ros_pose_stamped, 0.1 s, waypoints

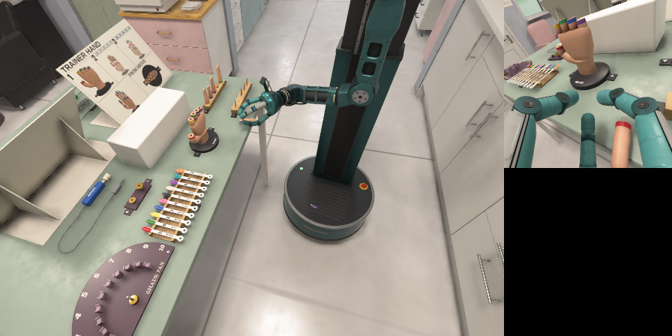R 272 -367 922, 69 -69 -22, -57 -34 -75, 27, tips 0 -22 152, 19 11 153, -19 11 152. Base. Camera 922 9 1556, -54 -30 -79, -41 91 -7
pose: {position: {x: 0.2722, y: -0.3671, z: 0.9221}, orientation: {x: -0.528, y: 0.574, z: -0.625, w: 0.030}}
gripper: {position: 0.0274}
thumb: {thumb_x: 0.0000, thumb_y: -0.0221, thumb_z: 0.1524}
index: {index_x: 0.0187, index_y: 0.0108, index_z: 0.1526}
middle: {middle_x: -0.0192, middle_y: 0.0111, middle_z: 0.1525}
base: {forward: 0.0000, left: 0.0000, turn_left: 0.000}

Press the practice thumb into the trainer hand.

pose: {position: {x: 0.2295, y: -0.3204, z: 0.8821}, orientation: {x: -0.405, y: 0.565, z: -0.711, w: -0.103}}
gripper: {position: 0.0277}
thumb: {thumb_x: 0.0000, thumb_y: -0.0228, thumb_z: 0.1530}
index: {index_x: 0.0190, index_y: 0.0110, index_z: 0.1527}
middle: {middle_x: -0.0194, middle_y: 0.0116, middle_z: 0.1530}
base: {forward: 0.0003, left: 0.0000, turn_left: 0.000}
